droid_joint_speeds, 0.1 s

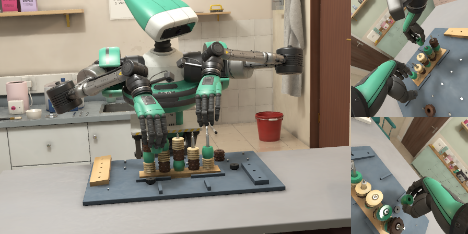R joints 89 31 -65 90 58 -77 33, 626 -65 138, 0 -1 -100, 94 34 0, 29, tips 15 24 124, 21 68 126, 4 68 125, -12 63 121, -27 64 109. L joints 107 52 -82 121 71 -76 51, 500 92 164, 0 2 -100, -94 34 1, 46, tips 15 -16 124, 21 -78 126, 4 -77 125, -13 -78 122, -28 -80 109. Torso joints 188. Base. Camera 1998 -119 490, -98 8 -20, 9 99 -5

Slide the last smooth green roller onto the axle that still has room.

[0.20, -0.38, 0.01, 0.10, -0.06, -0.36, 0.39, 0.85, 0.000, 0.000, 0.000, 0.000, 0.000, 0.000, 0.000, 0.000, 0.000, 0.000, 0.000, 0.000, 0.000, 0.000, 0.000, -0.33, 0.56, -0.13, 0.56, -0.35, 0.25, 0.09, 0.51, 0.000, 0.000, 0.000, 0.000, 0.000, 0.000, 0.000, 0.000, 0.000, 0.000, 0.000, 0.000, 0.000, 0.000, 0.000, 0.000, 0.000, 0.000, 0.00]
